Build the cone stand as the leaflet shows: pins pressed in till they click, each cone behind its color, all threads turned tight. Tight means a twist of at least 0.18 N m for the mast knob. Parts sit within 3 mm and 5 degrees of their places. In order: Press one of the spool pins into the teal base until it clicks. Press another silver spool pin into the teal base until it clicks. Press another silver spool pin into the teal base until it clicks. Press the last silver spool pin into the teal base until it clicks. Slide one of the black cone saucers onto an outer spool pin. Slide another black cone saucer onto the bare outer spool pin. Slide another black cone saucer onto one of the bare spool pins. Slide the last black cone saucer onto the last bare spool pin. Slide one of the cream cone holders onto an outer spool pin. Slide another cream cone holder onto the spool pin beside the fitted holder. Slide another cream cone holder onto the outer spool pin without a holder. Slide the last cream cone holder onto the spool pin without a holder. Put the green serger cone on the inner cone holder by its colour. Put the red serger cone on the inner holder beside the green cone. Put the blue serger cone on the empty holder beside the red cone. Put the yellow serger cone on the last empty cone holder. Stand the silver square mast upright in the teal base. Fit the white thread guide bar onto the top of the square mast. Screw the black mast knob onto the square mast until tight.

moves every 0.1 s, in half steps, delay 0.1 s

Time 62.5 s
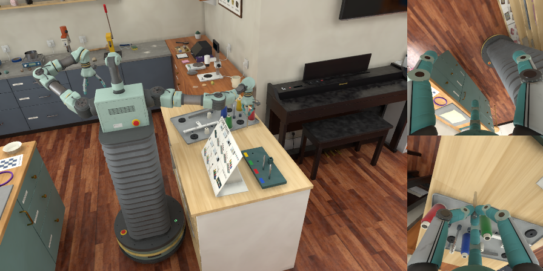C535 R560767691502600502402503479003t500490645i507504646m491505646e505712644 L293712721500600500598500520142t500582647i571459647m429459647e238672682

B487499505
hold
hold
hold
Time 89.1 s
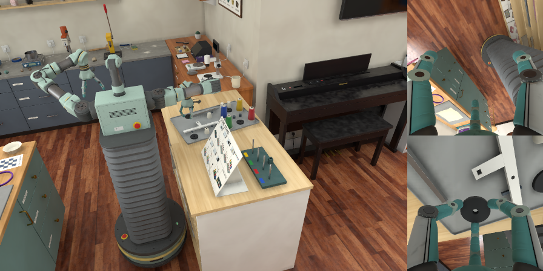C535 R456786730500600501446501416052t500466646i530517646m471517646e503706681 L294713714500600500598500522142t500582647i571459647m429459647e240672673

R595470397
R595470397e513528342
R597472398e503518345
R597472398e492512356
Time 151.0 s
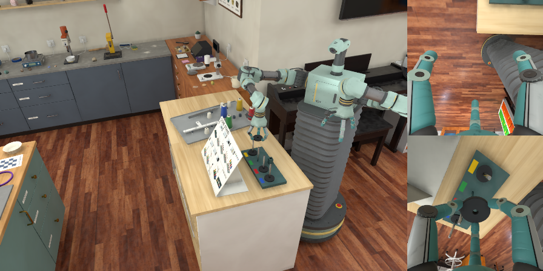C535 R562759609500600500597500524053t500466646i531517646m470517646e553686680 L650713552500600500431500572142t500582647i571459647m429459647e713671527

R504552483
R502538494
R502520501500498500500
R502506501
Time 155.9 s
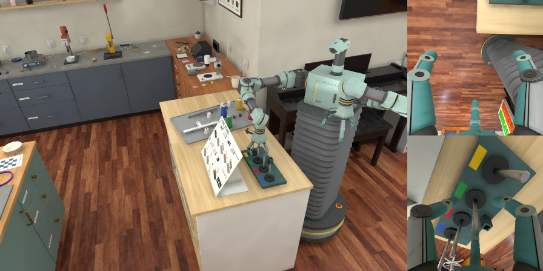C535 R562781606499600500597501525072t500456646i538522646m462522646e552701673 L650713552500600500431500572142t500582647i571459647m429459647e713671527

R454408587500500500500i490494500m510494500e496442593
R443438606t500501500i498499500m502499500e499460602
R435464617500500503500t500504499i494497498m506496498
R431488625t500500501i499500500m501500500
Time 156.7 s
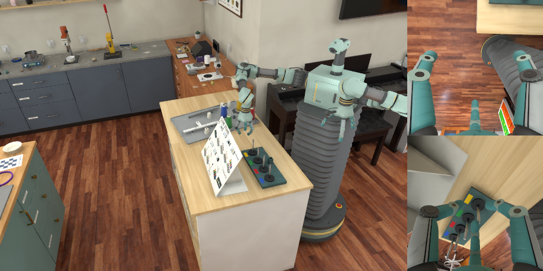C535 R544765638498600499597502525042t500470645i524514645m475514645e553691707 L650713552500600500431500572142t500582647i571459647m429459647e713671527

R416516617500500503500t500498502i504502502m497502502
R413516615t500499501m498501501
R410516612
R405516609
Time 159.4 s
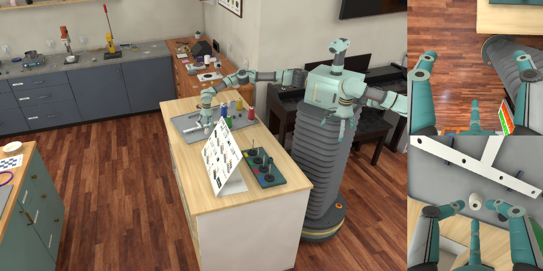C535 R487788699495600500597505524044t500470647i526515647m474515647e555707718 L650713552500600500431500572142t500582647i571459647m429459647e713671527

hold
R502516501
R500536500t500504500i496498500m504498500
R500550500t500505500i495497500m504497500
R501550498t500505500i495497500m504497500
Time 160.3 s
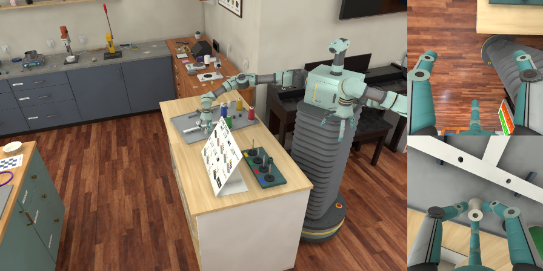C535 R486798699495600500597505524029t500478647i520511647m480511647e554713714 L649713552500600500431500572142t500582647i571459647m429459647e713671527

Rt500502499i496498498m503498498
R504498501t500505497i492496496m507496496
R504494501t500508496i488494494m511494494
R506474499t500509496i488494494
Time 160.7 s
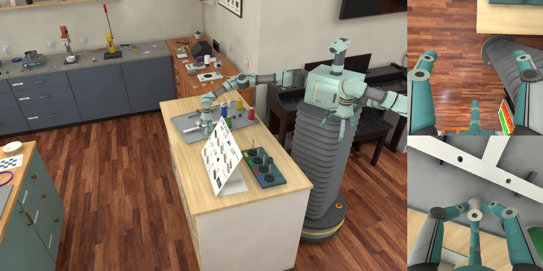C535 R486798699495600500597505524026t500479647i518510647m481510647e554713714 L650713552500600500431500572142t500582647i571459647m429459647e713671527

R507450498m511494495
R519426492
R536414485t500508497
R563420471
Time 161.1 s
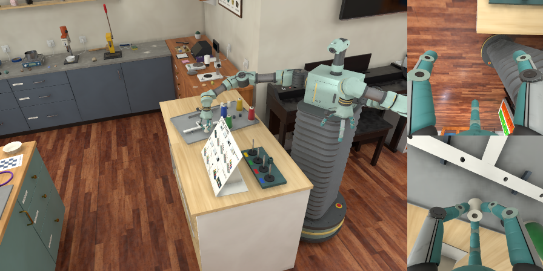C535 R487792698495600500597505524025t500480646i517510647m482510646e554709717 L649713552500600500431500572142t500582647i571459647m429459647e713671527

R587434458500500497500
R607450446
R620460436
R625466427e521484541
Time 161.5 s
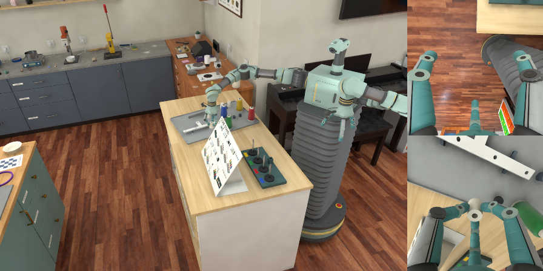C535 R498781693496600500597504524025t500480646i517510647m482510646e559702729 L650713552500600500431500572142t500582647i571459647m429459647e713671527

R623468420e510484519
R615468408e500482497
R607468399e488484474
R597466391e478482454
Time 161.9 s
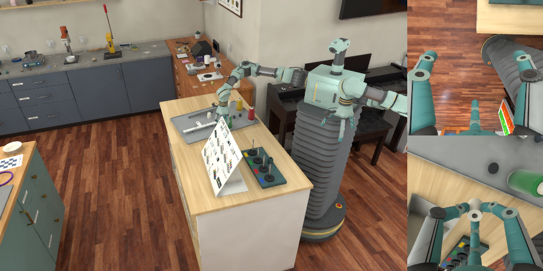C535 R517777680496600500597504524025t500480646i517510647m482510646e561699734 L650713552500600500431500572142t500582647i571459647m429459647e713671527

R590466385500498497500e472476436
R581466380
R576466376500500497500
R569466373
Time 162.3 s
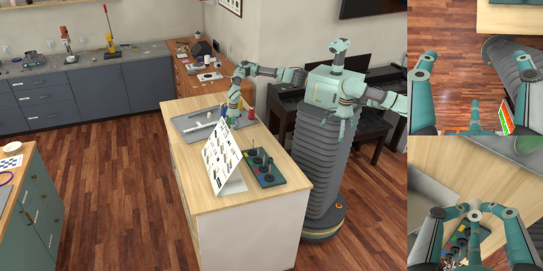C535 R531772662496600500597504525025t500480646i517510647m482510646e558696726 L650713552500600500431500572142t500582647i571459647m429459647e713672527

R566468370
R563468368
R560468368500500497500
R560468368e489476369
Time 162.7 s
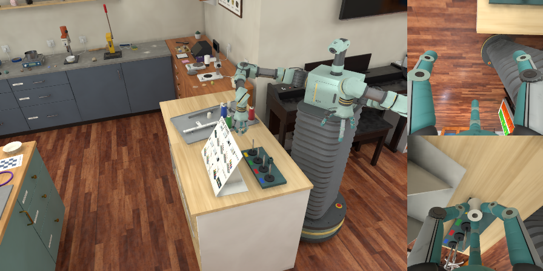C535 R541767641497600500597503524024t500480646i517510646m482510646e553692710 L650713552500600500431500572142t500582647i571459647m429459647e713672528

R558466367i490493495
R558466367498500499500
R558466367
R557468368498500499500
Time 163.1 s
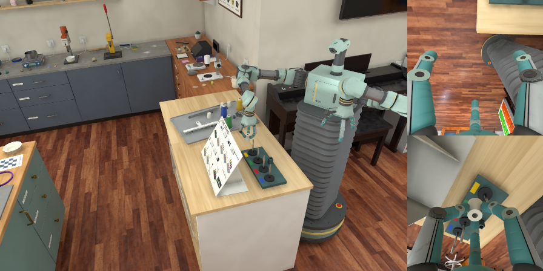C535 R550762620498600500597502524024t500480646i517510646m482510646e552688689 L650713552500600500431500572142t500582647i571459647m429459647e713671527

R558468369
R558468369
R558468367498500499500
R557468368
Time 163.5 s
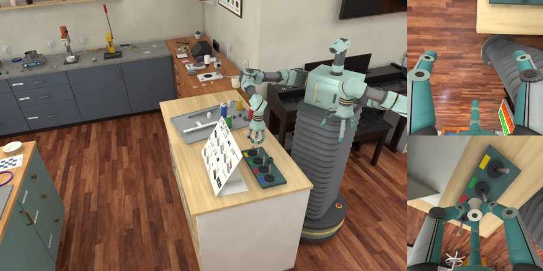C535 R559757598499600500597501524024t500480646i517510646m482510646e555686668 L650713552500600500431500572142t500582647i571459647m429459647e713671527

R557468371
R554476381
R548488394498500499500
R537514417
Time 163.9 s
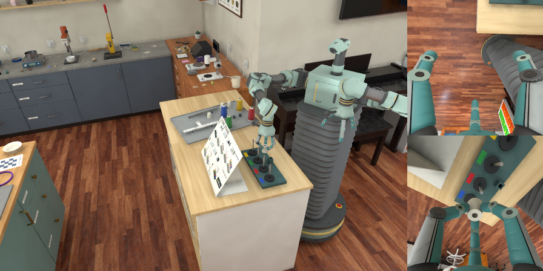C535 R568753575499600500597500524024t500480646i517510646m482510646e566685643 L650713552500600500431500572142t500582647i571459647m429459647e713671527

R526538441
R517554467
R507556485
R503540497
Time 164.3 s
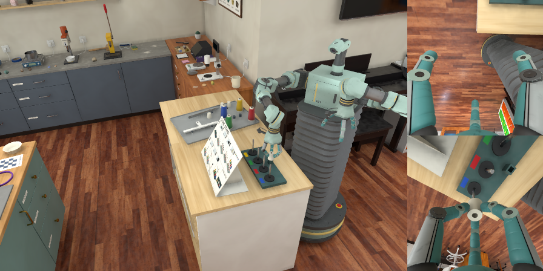C535 R572757565500600500597500524024t500480646i517510646m482510646e570689636 L650713552500600500431500572142t500582647i571459647m429459647e713671527

R500522503
hold
hold
hold
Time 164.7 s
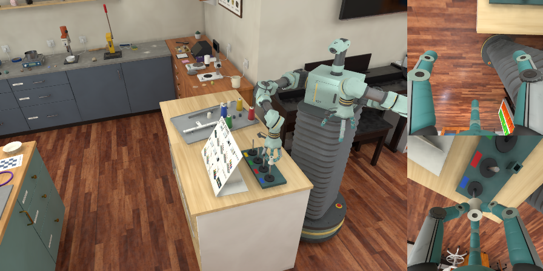C535 R572763564500600500597500524024t500480646i517510646m482510646e571692635 L650713552500600500431500572142t500582647i571459647m429459647e713671527

hold
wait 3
R496498507
hold
hold
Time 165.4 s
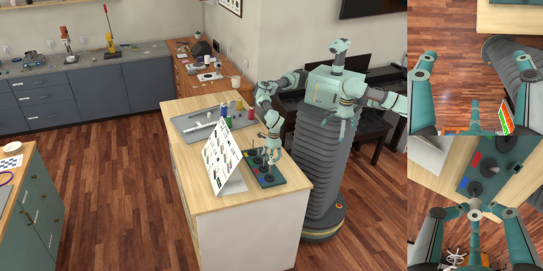C535 R572763565500600500597500524024t500480646i517510646m482510646e570692635 L650713552500600500431500572142t500582647i571459647m429459647e713671527

hold
hold
R500504503
R500512500
R500520500
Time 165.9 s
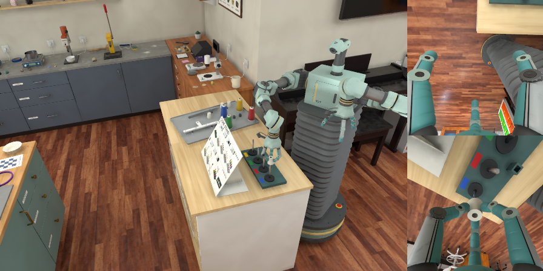C535 R572764565500600500597500524024t500480646i517510646m482510646e570693635 L650713552500600500431500572142t500582647i571459647m429459647e713671527

R502528501
R503542503
R505560504
R505576504
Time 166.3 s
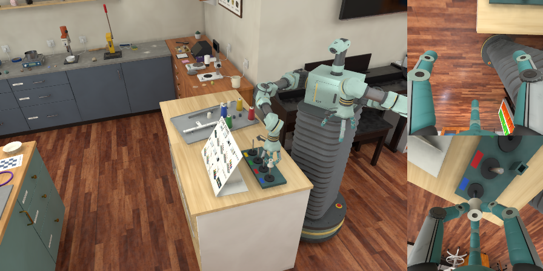C535 R572769564500600500597500524024t500480646i517510646m482510646e570696635 L650713552500600500431500572142t500582647i571459647m429459647e713671527

R502586504
R502588504
R502582504
R502566504
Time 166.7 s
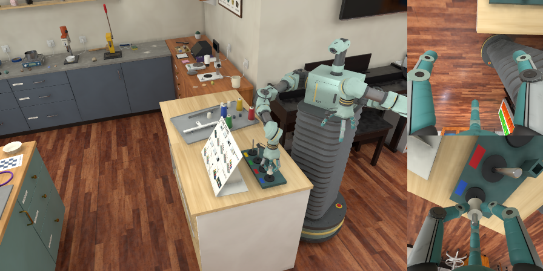C535 R572783564500600500597500524024t500480646i517510646m482510646e571704633 L650713552500600500431500572142t500582647i571459647m429459647e713671527

R502546504t500506497i492496496m508495496
R500526503t500502499i497499499m503498499
Rt500499500i501500500m499500500
Rt500498500i502501500m498501500
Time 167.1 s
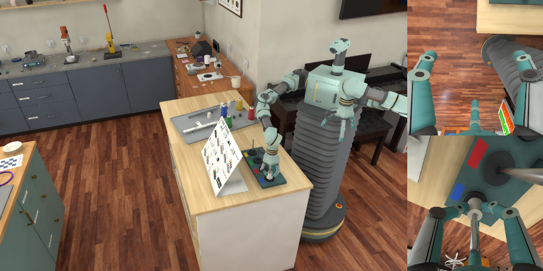C535 R572791564500600500597500524026t500479646i518510647m482510646e572710633 L650713552500600500431500572142t500582647i571459647m429459647e713671527

Rt500497500i503501500m497502500
Rt500496500i503502500m497502500
Rt500493500i507504500m494504500
hold
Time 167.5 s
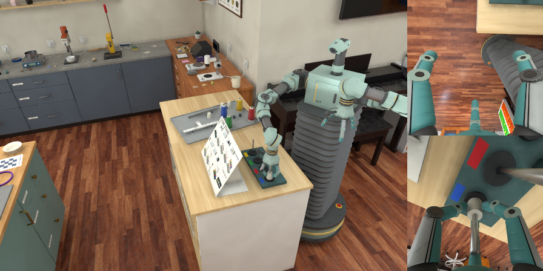C535 R572791564500600500597500524034t500475646i521512647m478512647e572711633 L650713552500600500431500572142t500582647i571459647m429459647e713671527

Rt500496500
hold
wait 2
R502474504
R502448504
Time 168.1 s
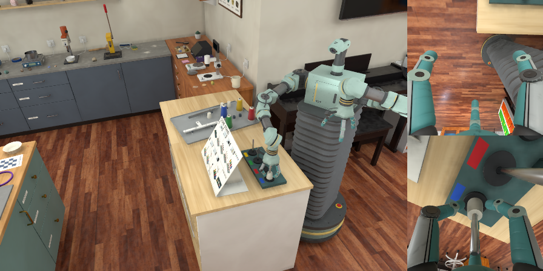C535 R572791564500600500597500524044t500470646i526515647m474515647e572711633 L650713552500600500431500572142t500582647i571459647m429459647e713671527

R502410504
R501386506
R496380515
R490392528
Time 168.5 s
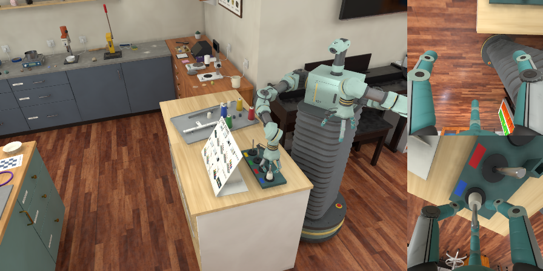C535 R572780564500600499597500524044t500470646i527515647m474515647e570703634 L650713552500600500431500572142t500582647i571459647m429459647e713671527

R481422552
R470450577502500501500
R459476603
R449494624502500501500
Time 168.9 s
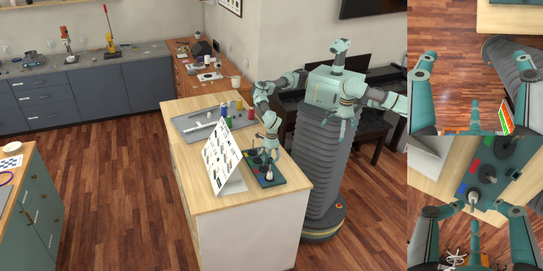C535 R570766570499600499597501524044t500470646i527515647m474515647e566693641 L650713552500600500431500572142t500582647i571459647m429459647e713671527

R445502636502500501500
R445506639502500501500
R445508639502500504500
R445508639
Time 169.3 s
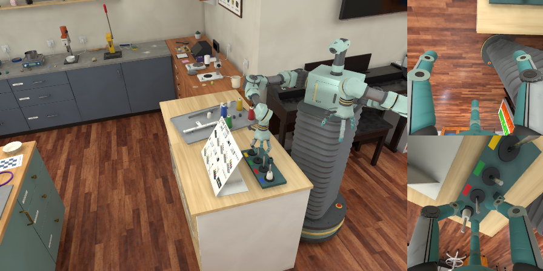C535 R561766590498600500597502524044t500470646i527515647m474515647e557691660 L650713552500600500431500572142t500582647i571459647m429459647e713671527

R445508639
R444508640502500501500
R444508640503500503500
R445508639
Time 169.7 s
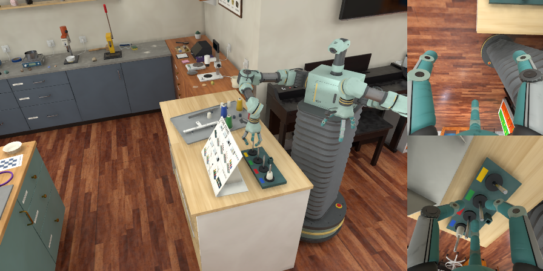C535 R551768615497600500597503524044t500470646i527515647m474515647e551691687 L650713552500600500431500572142t500582647i571459647m429459647e713671527

R445508639
R445508639503500503500e510502620
R445508639
R446508637
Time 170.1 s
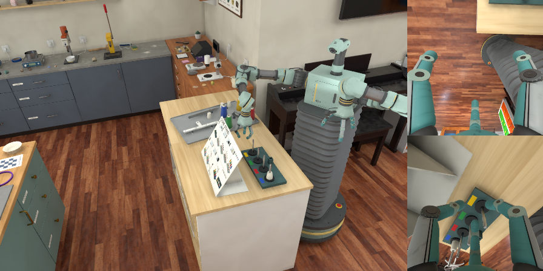C535 R543769635495600501597504524044t500470646i527515647m474515647e552692702 L650713552500600500431500572142t500582647i571459647m429459647e713671527

R446508637500500503500
R445508639502500504500
R445508639
R446508637
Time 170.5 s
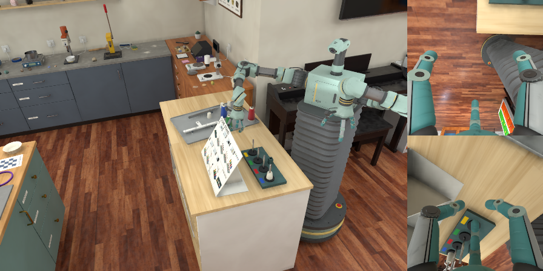C535 R533771657494600502597505524044t500470646i527515647m474515647e556694722 L650713552500600500431500572142t500582647i571459647m429459647e713672527

R446506637503500503500
R446508637503500503500
R446508637502500504500
R446508637502500504500
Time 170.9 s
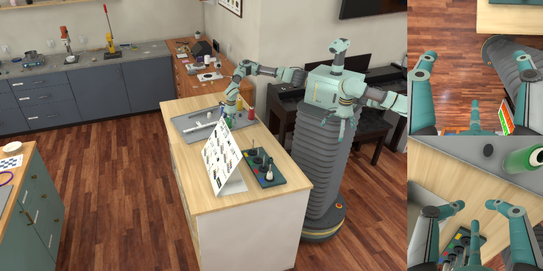C535 R524772679493600503597506524044t500470646i527515647m474515647e563699737 L650713552500600500431500572142t500582647i571459647m429459647e713672527

R445506639
R445506639502500504500
R446506637
R446508637502500504500
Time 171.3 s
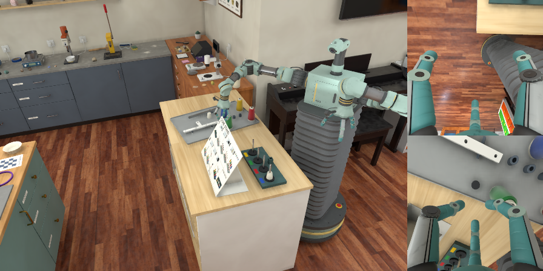C535 R515774701491600503597508524044t500470646i527515647m474515647e570703748 L650713552500600500431500572142t500582647i571459647m429459647e713672527

R446506637
R446506637503500503500
R446506637503500503500
R446506637503500505500
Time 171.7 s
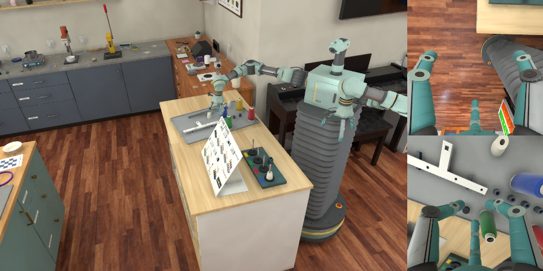C535 R506776723490599503597509525044t500470646i527515647m474515647e574705753 L650713552500600500431500572142t500582647i571459647m429459647e713672527

R449508631
R452512621
R463526599
R473540571
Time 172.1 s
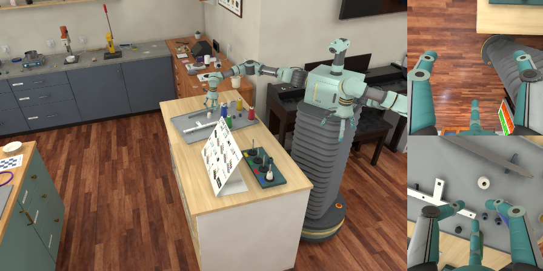C535 R497778744489599504596510525044t500470646i527515647m474515647e573705751 L650713552500600500431500572142t500582647i571459647m429459647e713672527

R484550544
R492552522
R500538510
hold
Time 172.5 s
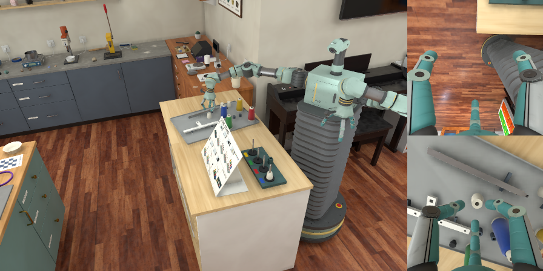C535 R493786753489599505596510525045t500470646i527515647m474515647e568707745 L650713552500600500431500572142t500582647i571459647m429459647e713672527

hold
hold
hold
R504496498502500501500
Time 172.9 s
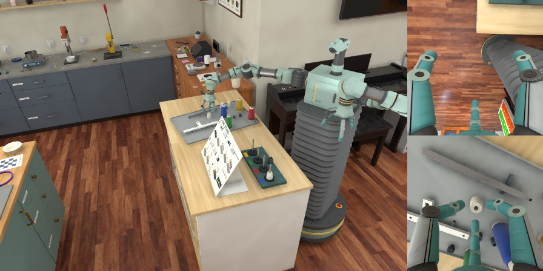C535 R493789754488599505596510525045t500470646i527515647m474515647e567708744 L650713552500600500431500572142t500582647i571459647m429459647e713672527

hold
hold
hold
R506514499
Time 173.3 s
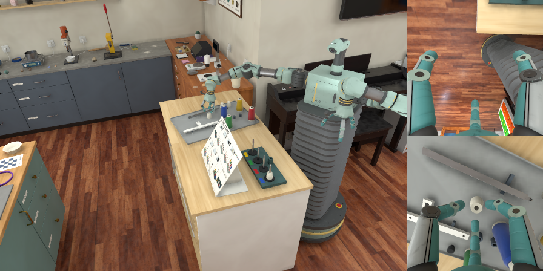C535 R493789753488599505596511525045t500470646i527515647m474515647e567707744 L650713552500600500431500572142t500582647i571459647m429459647e713672527

R510532498498500499500t500504500i496498500m503498500
R510546498i495498500m504498500
R507546498t500504500i495498500m504498500
R506532499t500504500i495498500m504498500
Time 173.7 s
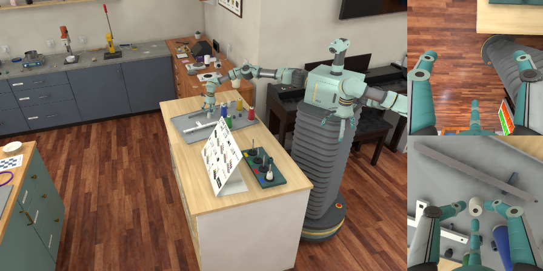C535 R494794753488599505596510525038t500473646i523513647m477513647e566709743 L650713552500600500431500572142t500582647i571459647m429459647e713672527

Rt500504500i495497500m504498500
R504504498499500502500t500504500i496497500m504498500
Rt500504500i495497500m504497500
Rt500504500i499500500m504497500
